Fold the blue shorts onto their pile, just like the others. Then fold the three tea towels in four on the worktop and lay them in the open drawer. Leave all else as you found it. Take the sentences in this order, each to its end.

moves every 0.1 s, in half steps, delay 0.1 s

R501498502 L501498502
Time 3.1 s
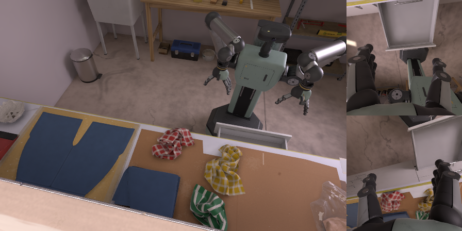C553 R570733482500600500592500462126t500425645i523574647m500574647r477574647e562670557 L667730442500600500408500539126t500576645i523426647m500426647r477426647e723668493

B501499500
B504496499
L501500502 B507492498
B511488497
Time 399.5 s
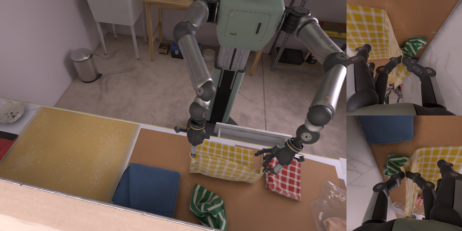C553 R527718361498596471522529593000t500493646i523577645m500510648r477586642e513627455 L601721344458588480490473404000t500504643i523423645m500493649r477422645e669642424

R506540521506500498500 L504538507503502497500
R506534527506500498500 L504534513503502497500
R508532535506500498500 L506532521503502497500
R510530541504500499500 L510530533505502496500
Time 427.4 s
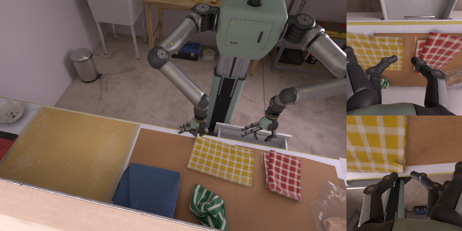C553 R538769420500600500402500521027t500477645i523602629m500521646r477598633e485652446 L622750401492597475595500470030t500525645i523397629m500477647r477398629e697658416

hold
hold
hold
R501502498498502501500
R503506495498504501500
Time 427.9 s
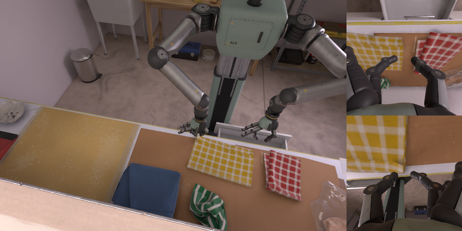C553 R538769420500600500402500521027t500477645i523602629m500521646r477598633e485652446 L622750401492597475595500470030t500525645i523397629m500477647r477398629e697658416

R505512494500506500500
R505514494
R503516497500502500500
R502516501
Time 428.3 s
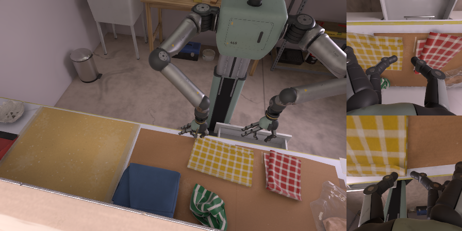C553 R539772419500600500403500524027t500477645i523602629m500521646r477598633e487654445 L622750401492597475595500470030t500525645i523397629m500477647r477398629e697658416

R502514501
R501512502
hold
R501502504
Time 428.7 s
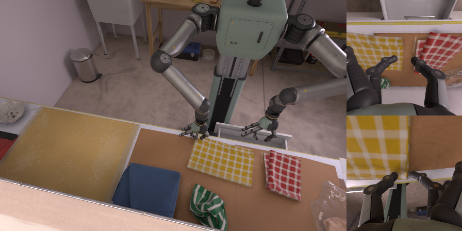C553 R540775418500600500403500525027t500477645i523602629m500521646r477598633e488656444 L622750401492597475595500470030t500525645i523397629m500477647r477398629e697658416

Rt500501500
hold
Rm500500501
Rt500504500m500496500
Rm500496500
Rt500504500m500495500
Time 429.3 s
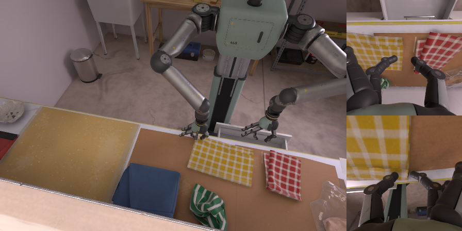C553 R540776418500600500403500525025t500478645i523602629m500521647r477598633e488657444 L622750401492597475595500470030t500525645i523397629m500477647r477398629e697658416

Rt500504500m500496500
Rt500504500m500496500
Rt500504500m500495500
Rt500505500
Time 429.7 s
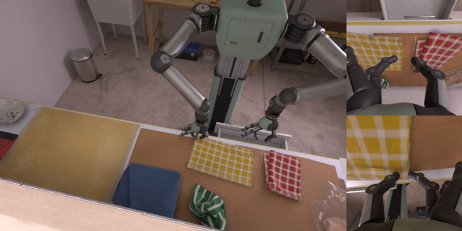C553 R540776418500600500403500525017t500481645i523602629m500516646r477598633e488657444 L622750401492597475595500470030t500525645i523397629m500477647r477398629e697658416

Rm500495500
Rt500505500m500495500
Rt500505500m500495500
Rt500506500m500495500
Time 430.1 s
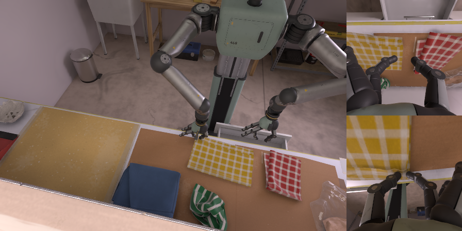C553 R540776418500600500403500525009t500484645i523602629m500511647r477598633e488657444 L622750401492597475595500470030t500525645i523397629m500477647r477398629e697658416

Rt500500499m500494499
Rt500500499m500493499
R496502501m500492499
Rm500492499
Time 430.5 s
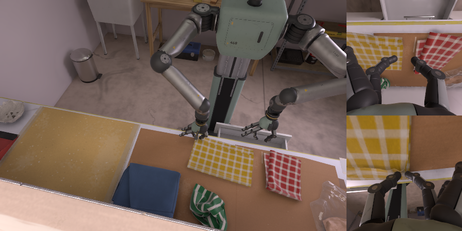C553 R540776418500600500403500525007t500484645i523602629m500508648r477598633e488657445 L622750401492597475595500470030t500525645i523397629m500477647r477398629e697658416

Rt500505498m500492496
Rt500515494i500497503m500479488r500502498
Rt500523489i500495504m500469478r500499501
R501500502t500523489i500494505m500471479r500496503
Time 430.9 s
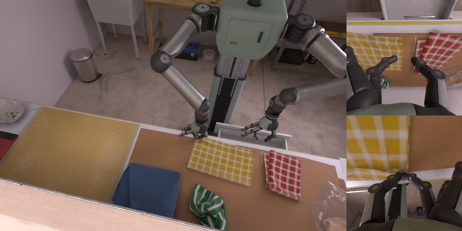C553 R540776418500600500403500525000t500488644i523600631m500499644r477597634e488657445 L622750401492597475595500470030t500525645i523397629m500477647r477398629e697658416

Ri500494505r500495504
Ri500494505r500495504
Ri500493505r500495504
Ri500493504
